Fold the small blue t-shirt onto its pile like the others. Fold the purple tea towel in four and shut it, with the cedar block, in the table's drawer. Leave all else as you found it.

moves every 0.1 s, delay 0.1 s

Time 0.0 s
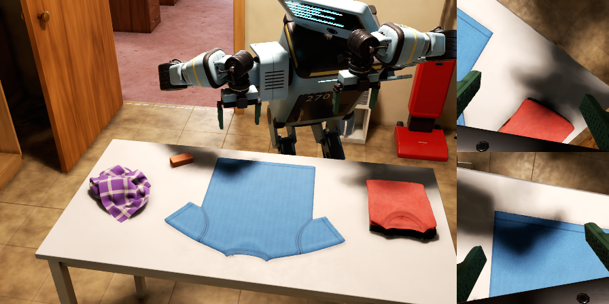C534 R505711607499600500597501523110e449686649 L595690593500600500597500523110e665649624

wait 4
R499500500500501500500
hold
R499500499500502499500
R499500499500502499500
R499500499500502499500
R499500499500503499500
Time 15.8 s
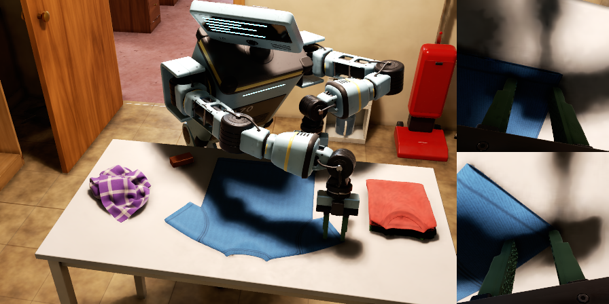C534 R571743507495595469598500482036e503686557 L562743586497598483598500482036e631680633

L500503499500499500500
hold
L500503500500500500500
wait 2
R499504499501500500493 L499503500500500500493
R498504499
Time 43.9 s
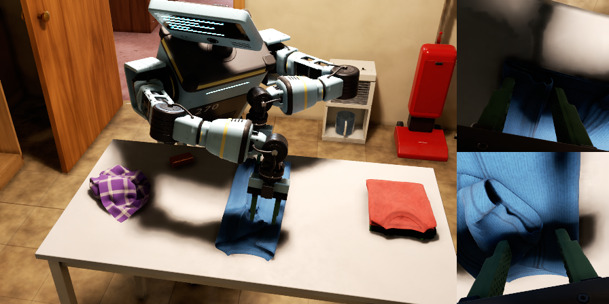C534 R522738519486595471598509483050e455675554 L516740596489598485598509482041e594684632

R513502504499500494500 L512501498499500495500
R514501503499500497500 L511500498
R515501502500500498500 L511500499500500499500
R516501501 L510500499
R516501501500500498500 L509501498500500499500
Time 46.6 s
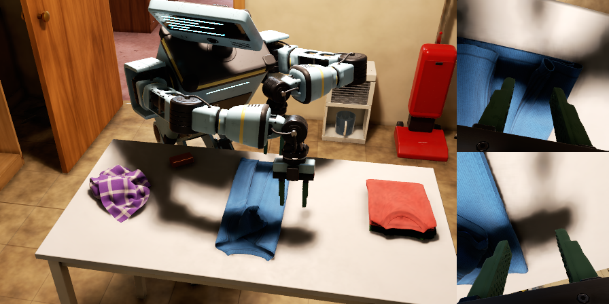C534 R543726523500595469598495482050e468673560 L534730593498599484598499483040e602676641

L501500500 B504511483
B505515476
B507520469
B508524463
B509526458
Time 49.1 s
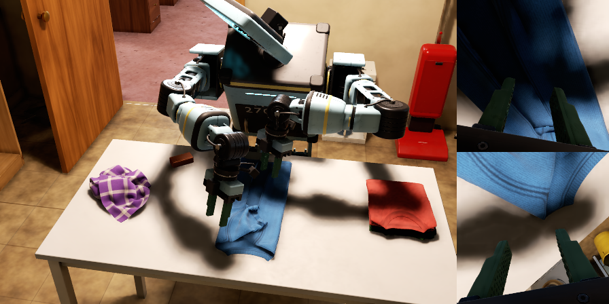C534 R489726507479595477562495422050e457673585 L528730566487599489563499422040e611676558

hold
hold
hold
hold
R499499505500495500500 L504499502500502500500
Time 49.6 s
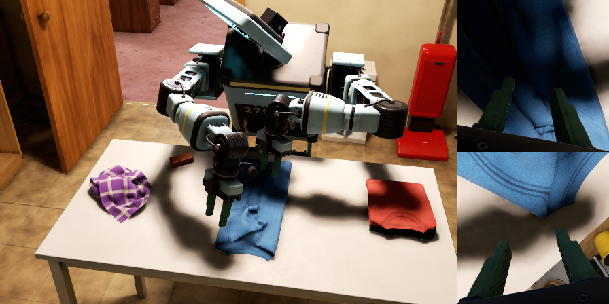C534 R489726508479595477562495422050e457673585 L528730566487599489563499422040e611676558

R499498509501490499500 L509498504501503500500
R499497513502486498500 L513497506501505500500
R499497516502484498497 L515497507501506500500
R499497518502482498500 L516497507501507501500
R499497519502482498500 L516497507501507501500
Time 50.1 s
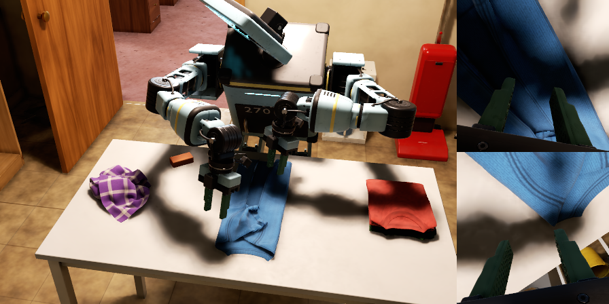C534 R489725514487596475578495438047e448672588 L534729569486599491556501417040e616676559

R500498520502482498500e478498510 L515497507501506500500
R500499520502482499500e481496510 L514497508502506500500
R500499520502482499500 L513498508502507500500
R501499520502482498497 L513499507501507500500
R502499520502482498500 L511498507501506500500
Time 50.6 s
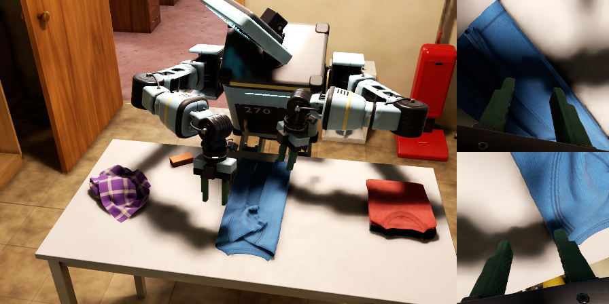C534 R489724525498597476595494468047e436671593 L542727573484599496545503411040e626677562

R502500521503482498500 L510498507501506500500
R502500522503482498500 L509499507501506500500
R502499522502482498500 L508499506502506500500
R502499522502482498500 L506499506502507500500
R502500523502482498497e488501509 L504499506501507500500
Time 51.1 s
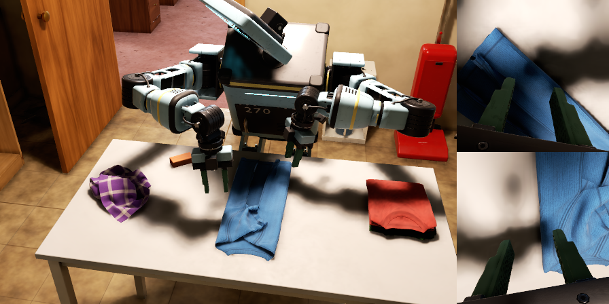C534 R490724537509598482600491502044e427673598 L547726577484599500534506406040e631678564

R502500523502482499500 L503500506501506501500
R502500523502482499500 L502500506501506501500
R503500523500482499500 L500500505500507501500e500497501
R503501524499482499500 L499500505499508501500
R505501525498482500500 L499500505499507502500
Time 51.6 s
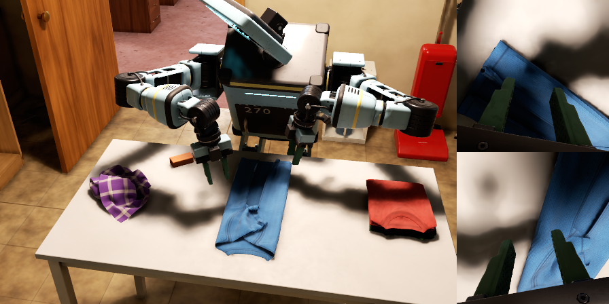C534 R491724550517598488593488536041e421674603 L548726580482598503522507403040e633679564

R506501526497482500500 L499501505499507502500
R508501527497482500500 L499501505499507502500
R509502528498482500500e493500507 L499501506499507502500
R510502528498482500500e496498505 L499501506499507502500
R511502528498482500500 L499501506498508502500
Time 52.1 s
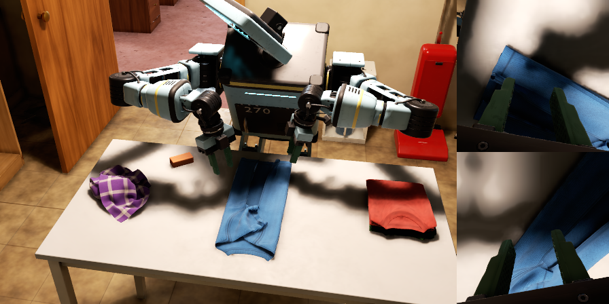C534 R495724564521597490575491566041e416676608 L547727583479598503508505400040e634680565

R513503528498482500500 L499502506498508501500
R513504528498482500500 L498503506499507501500
R514504528497482500500 L498503507499507502500
R515504527497482500500 L499502507499507502500
R516505526498482500500e504501496 L499503507499507502500
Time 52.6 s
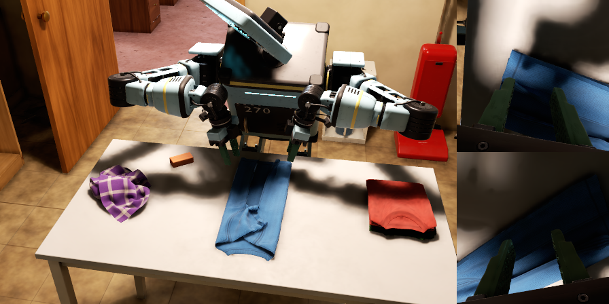C534 R502726580524597493548495587041e415677609 L547728587476597504494502400040e634681564

R516507526498482500500e505499494 L497505506499507502500
R518516524498485500500 L495513506499505501500
R519525522498488500500 L493522506499504500500
R517526518498491500500 L492523505
R512522513498494500500 L493519504500502500500
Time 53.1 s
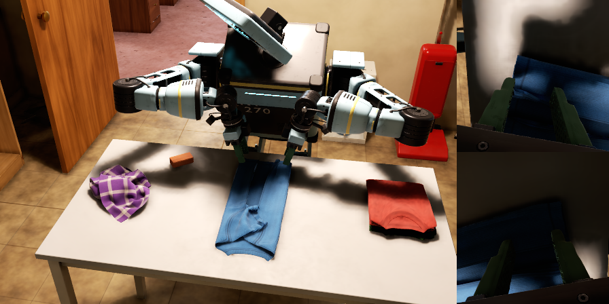C534 R511734593525597496522499598041e419680604 L544735590475597505483500401040e631685563

R507512507499497500500 L496511502
hold
R500500500
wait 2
R500503499 L500502499
R500505499 L500504498499499501500
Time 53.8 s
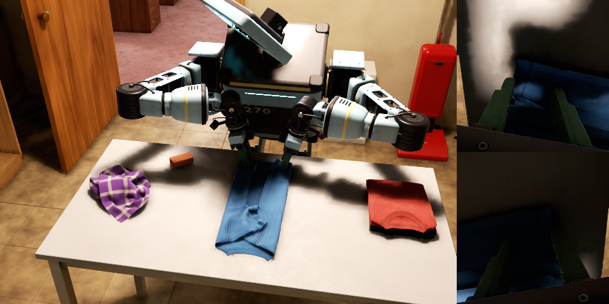C534 R514739596526597495518500598041e422683601 L543739591475597505482500402040e629688562

R500506499 L500506497
R500505499 L500505498
R500503499 L499503499
hold
hold
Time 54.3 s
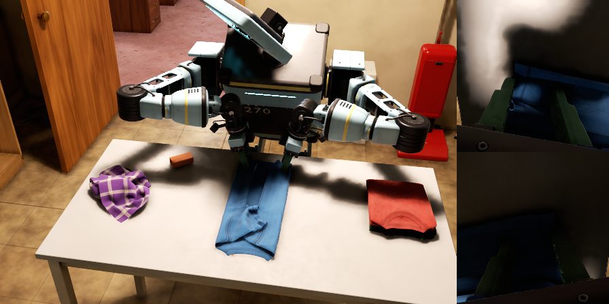C534 R514741595526597495518500598041e422685601 L542741590474597504483499401040e629690562

hold
R500501500500499501497 L500501500
R500502500500499501496
R500503500500500500500 L500502500
R500503500500500500503 L499503500
R501503500500500500500
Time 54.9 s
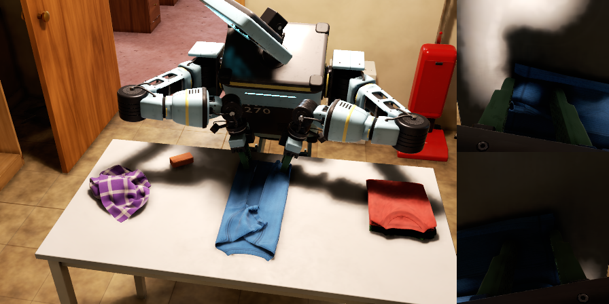C534 R514742595525597496517500599037e422685600 L542741590474596504483499401040e629690562

R501503499 L500502500
hold
R500503500 L499502500
L499503500
hold
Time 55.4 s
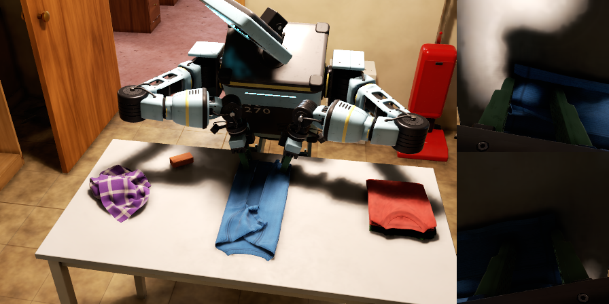C534 R514742595525597496517500599040e423685600 L542742590474596504483499401040e629691562

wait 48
R500504499500500500492 L500503499500500500492
R500503498 L499503498
R500503497500500500490 L499503497500500500493
R500503496500500500496 L499503496
R499503496500500500497 L500503496500500500495
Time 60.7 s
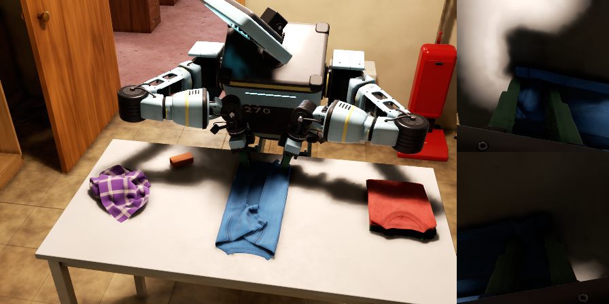C534 R514742595525597496517500599027e423685600 L542742589474596504483499401028e629691562

R499503496 L500503496
R499504496500501500494 L499503496500500500495
R499504496 L499503496
R499503497500500500495 L499503496500500500494
R499503496 L499503495
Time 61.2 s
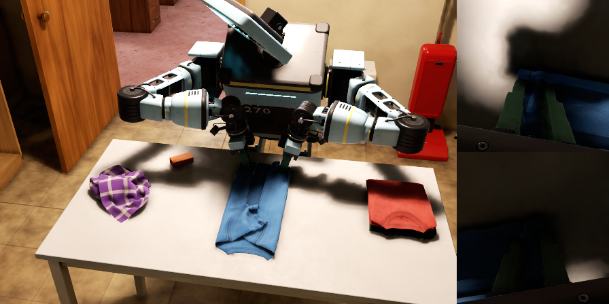C534 R514742593525597496518500598014e422686600 L542742588474596504483500402013e629691562

R499503496500500500496 L500503496500500500496
R499504496 L500503496
R499504497500500500497 L499503496500499499496
R499503496 L499503496
R499503496 L499503496500500500500
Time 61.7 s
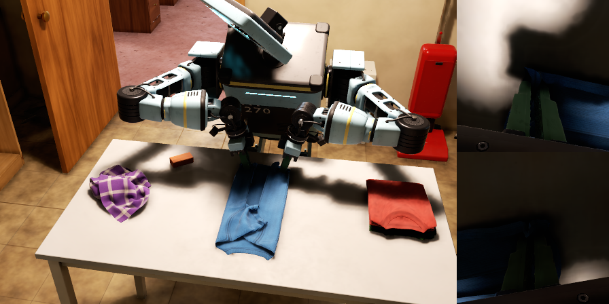C534 R513742592526597496517500599006e422686601 L541742586474597504483500401007e630691562

R499504496 L500503496
L500503496
hold
hold
L500504499
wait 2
R499495497 L500496498
